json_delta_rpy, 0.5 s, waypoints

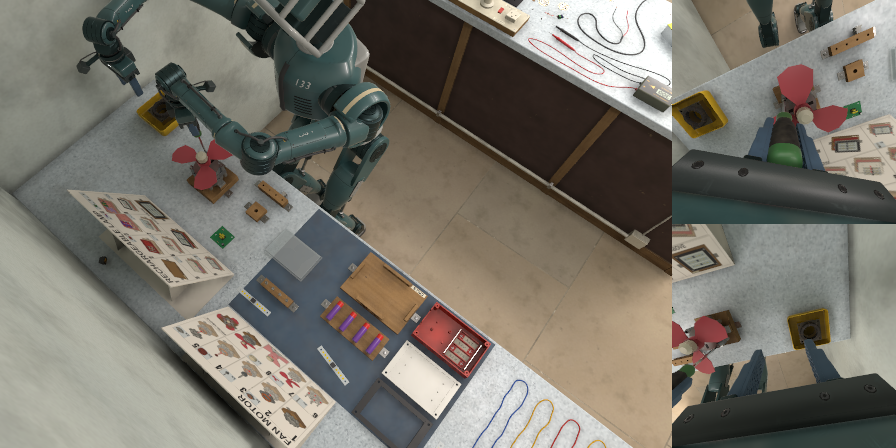R 469 -325 290, 0 1 -100, 17 -98 -1, 56. L 399 -116 250, 0 0 -100, 43 90 0, 29. Base. Camera 599 780 1422, -25 -31 -92, -77 64 0

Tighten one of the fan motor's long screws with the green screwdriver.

{"right": {"position": {"x": -0.2, "y": 0.3, "z": 0.8}}, "left": {"position": {"x": 0.4, "y": -1.2, "z": 1.5}, "rotation": {"roll": 0.0, "pitch": -0.5, "yaw": 64.4}, "grip": 0.01}, "base": {"forward": 0.0, "left": 0.2, "turn_left": 0.0}}
